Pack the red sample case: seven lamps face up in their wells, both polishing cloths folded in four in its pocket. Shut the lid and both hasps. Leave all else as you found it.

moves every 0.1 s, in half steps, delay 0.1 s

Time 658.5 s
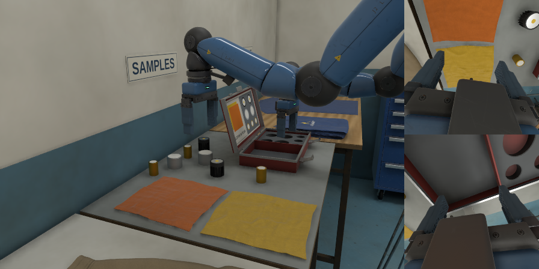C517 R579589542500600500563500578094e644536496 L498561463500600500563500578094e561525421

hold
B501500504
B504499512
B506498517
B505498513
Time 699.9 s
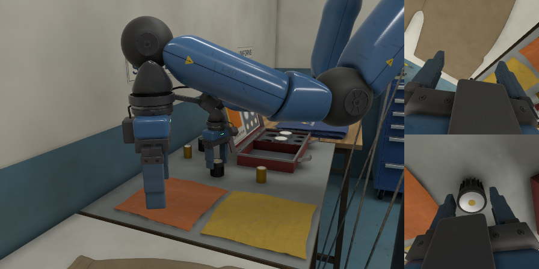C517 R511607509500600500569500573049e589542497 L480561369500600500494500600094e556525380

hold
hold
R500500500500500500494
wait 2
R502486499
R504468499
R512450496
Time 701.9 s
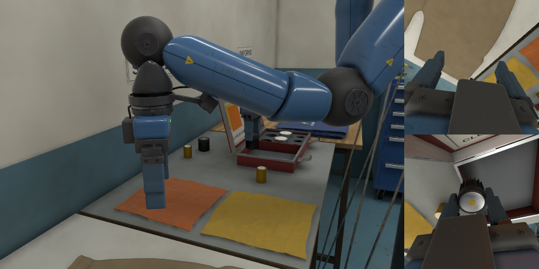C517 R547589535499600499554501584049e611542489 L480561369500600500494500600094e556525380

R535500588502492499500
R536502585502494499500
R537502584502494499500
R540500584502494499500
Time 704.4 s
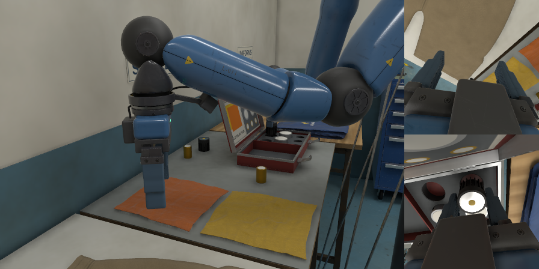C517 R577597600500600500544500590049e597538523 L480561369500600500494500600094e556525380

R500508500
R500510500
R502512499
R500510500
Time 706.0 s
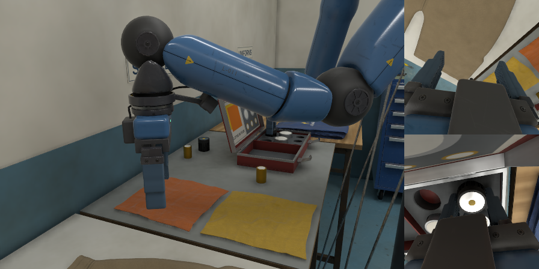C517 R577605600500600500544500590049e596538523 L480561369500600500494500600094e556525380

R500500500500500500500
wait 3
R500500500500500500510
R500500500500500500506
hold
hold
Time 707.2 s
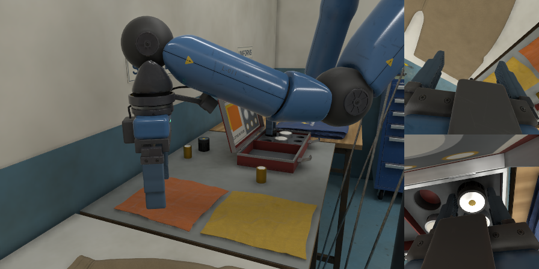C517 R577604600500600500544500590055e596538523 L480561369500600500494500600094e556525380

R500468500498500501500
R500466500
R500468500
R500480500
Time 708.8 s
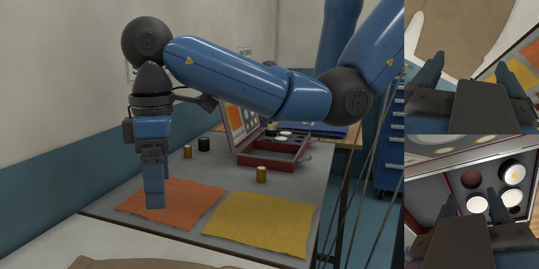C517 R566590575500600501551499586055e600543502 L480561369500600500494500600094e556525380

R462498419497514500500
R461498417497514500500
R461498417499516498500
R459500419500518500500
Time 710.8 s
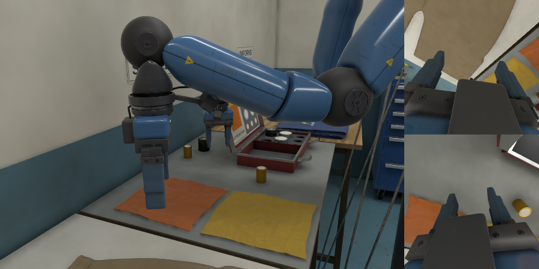C517 R509590517500599513600500504055e586541498 L480561369500600500494500600094e556525380

R442504546507534500500
R437506550506534501500
R435508554506532501500
R438510561504532499500
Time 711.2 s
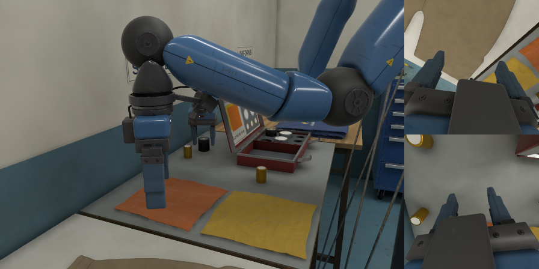C517 R496592527504598518597500478055e570536502 L480561369500600500494500600094e556525380

R444510567503530500500
R457514575503526500500
R471516580503522500500
R482516574500516500500
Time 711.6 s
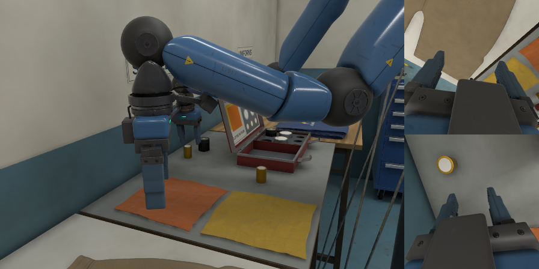C517 R485595543509598519590500457055e555527511 L480561369500600500494500600094e556525380

R489514564500512500500
R494510546501508502500
R496504530501504502500
R499502513
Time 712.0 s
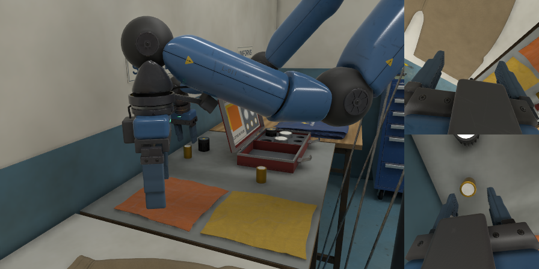C517 R483598556510598518586500449055e549522517 L480561369500600500494500600094e556525380

hold
R502500499
hold
hold
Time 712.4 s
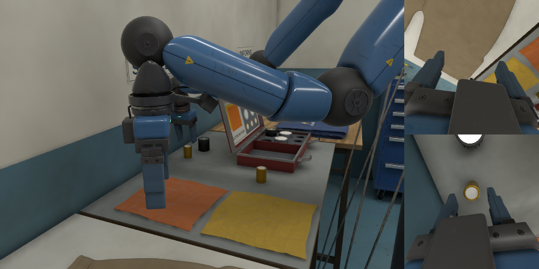C517 R483598557510598518586500449055e549522517 L480561369500600500494500600094e556525380

R500504500
R500512500
R500520500
R500526500
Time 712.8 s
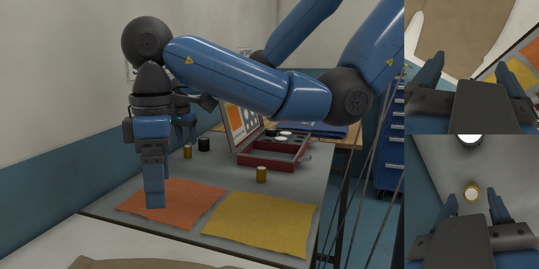C517 R483601557510598518586500449055e548521517 L480561369500600500494500600094e556525380

R497528500
R497524500
R500518500
R500510500500502500500
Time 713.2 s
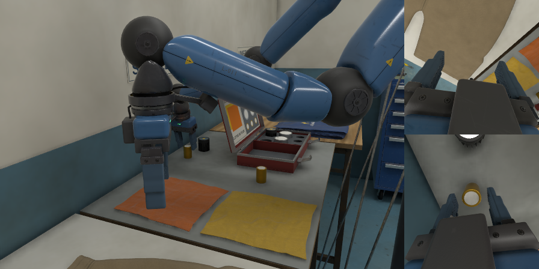C517 R483606557510598518586500449055e545518519 L480561369500600500494500600094e556525380

hold
hold
R500500500
R500500500500500500473
hold
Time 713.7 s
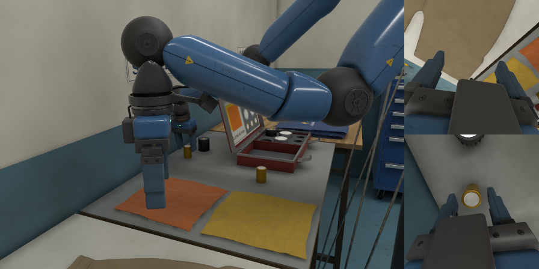C517 R483607557511598518586500449055e544517519 L480561369500600500494500600094e556525380

hold
hold
hold
hold
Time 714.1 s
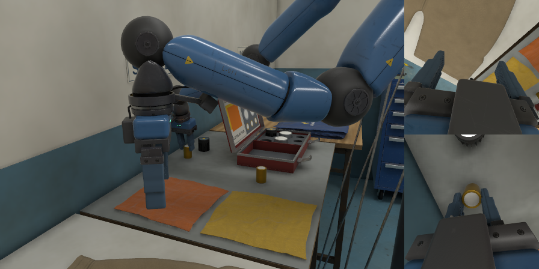C517 R483607557511598518586500449033e544517519 L480561369500600500494500600094e556525380

hold
R502500499500500500493
R502500499500500500504
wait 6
R500484500
R502466496500498500500
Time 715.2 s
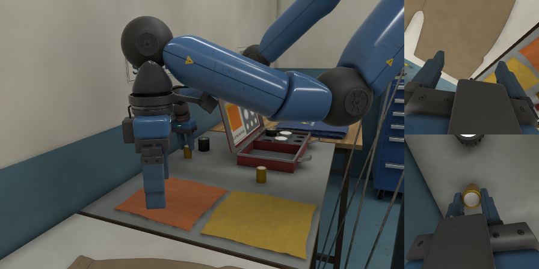C517 R483607556511598518586500449033e545518518 L480561369500600500494500600094e556525380

R503448480500494500500
R508440460499492498500
R519452433499486498500
R526472413500478500500
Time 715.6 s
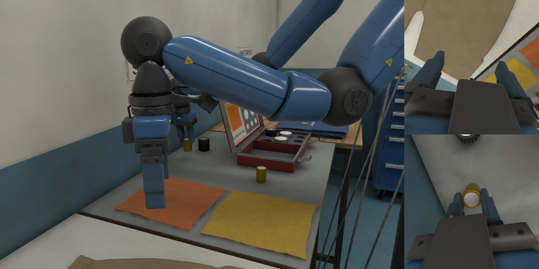C517 R484596550510598518588500453033e554527512 L480561369500600500494500600094e556525380

R538484409498474501500
R549486414497472500500
R562490424496468501500
R568492434496464501500
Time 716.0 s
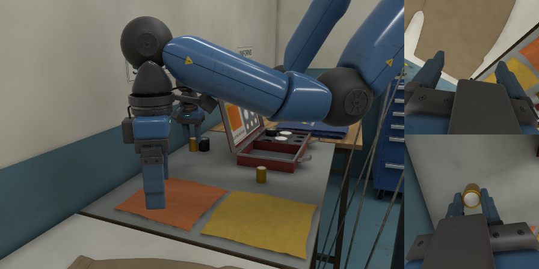C517 R493592531505598518596500472033e570536502 L480561369500600500494500600094e556525380

R571492442494464499500
R568492444492464499500
R562496449492464499500
R555496456492466499500
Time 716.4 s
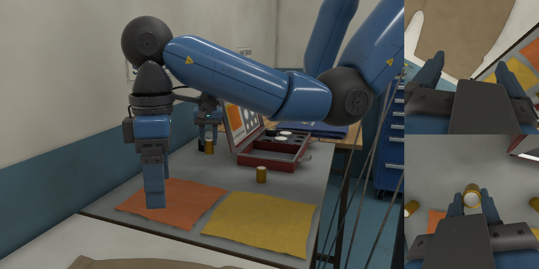C517 R508590518500599514600500500033e588542497 L480561369500600500494500600094e556525380

R550496467492466499500
R547496479492464499500
R553496499492464499500
R563496516490466497500
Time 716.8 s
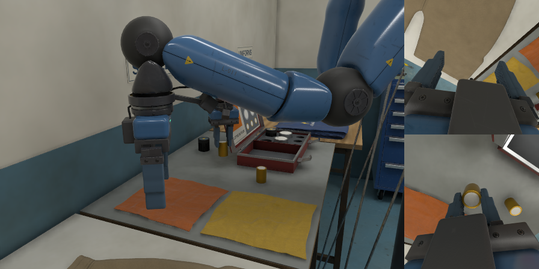C517 R519589512498600508596500526033e600543496 L480561369500600500494500600094e556525380

R570496533492466496500
R572496547494466495500
R569498559494466495500
R563498568497464495500
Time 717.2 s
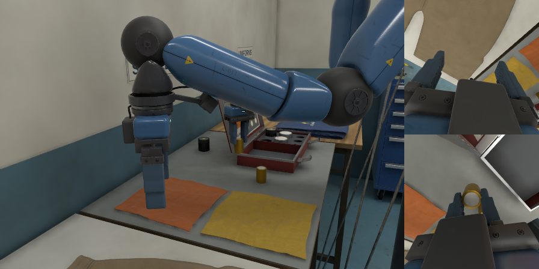C517 R534588520499600501586500551033e610543493 L480561369500600500494500600094e556525380

R556498578498464497500
R547500587498466497500
R543500592499470496500
R544500594499472496500
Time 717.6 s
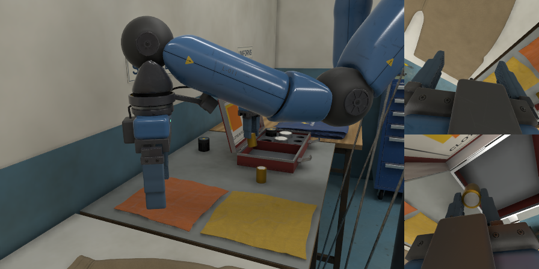C517 R546588537501600498570501571033e608543491 L480561369500600500494500600094e556525380

R549500590500476497500
R556498585502482499500
R562498584504486502500
R565498581506488505500
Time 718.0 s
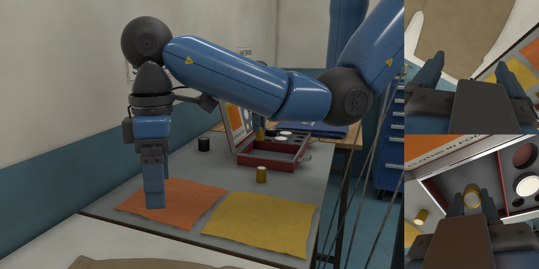C517 R558588556502600497557501582033e604543494 L480561369500600500494500600094e556525380

R566498578507488507500
R566498578507490507500
R569500576507492507500
R573500571507494510500
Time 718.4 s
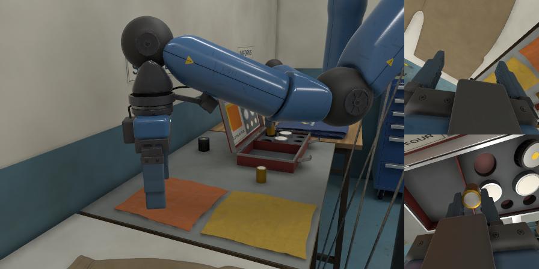C517 R573588572496600502550501587033e602543498 L480561369500600500494500600094e556525380

R580500561507496510500
R588502548506496508500
R592506540506496508500
R590508534506496508500
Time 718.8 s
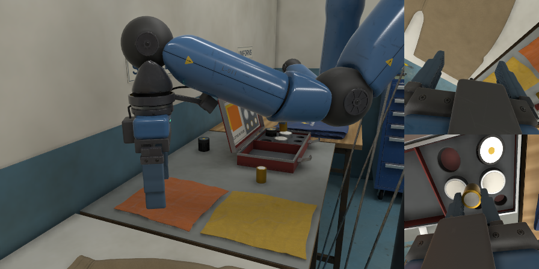C517 R591589584488599506546501589033e603543502 L480561369500600500494500600094e556525380

R580516529506498508500
R563522526505500507500
R539524517
R519522509
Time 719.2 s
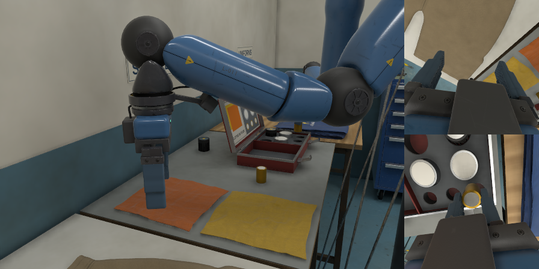C517 R607593590482598509545500589033e605542506 L480561369500600500494500600094e556525380

R507514503
hold
hold
R500498500501500502500
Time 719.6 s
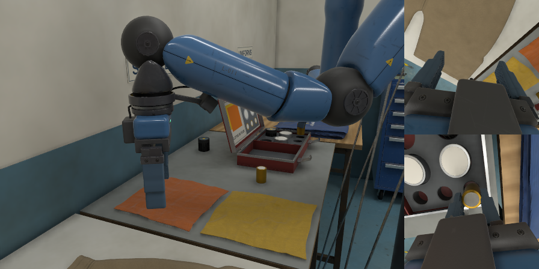C517 R608595590482598509545500589033e605542506 L480561369500600500494500600094e556525380

hold
hold
hold
R500500500
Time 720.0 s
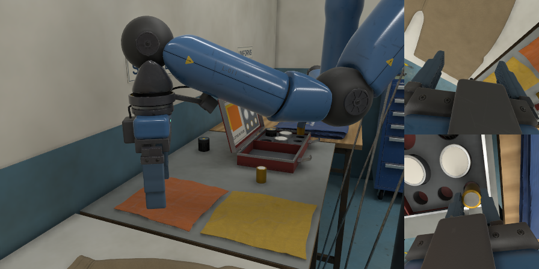C517 R608595590482598509545500589033e605542506 L480561369500600500494500600094e556525380

R500504500
R499506498
R500508497
R500510497
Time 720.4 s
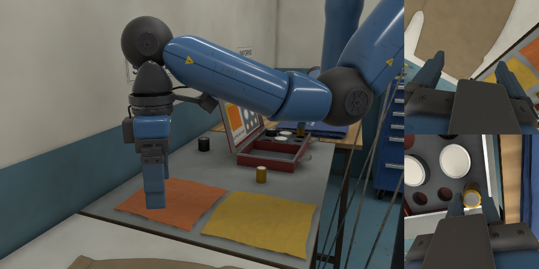C517 R608597590482598509545500589033e605542506 L480561369500600500494500600094e556525380

R500510500
R500510500
R500510500
R500510500
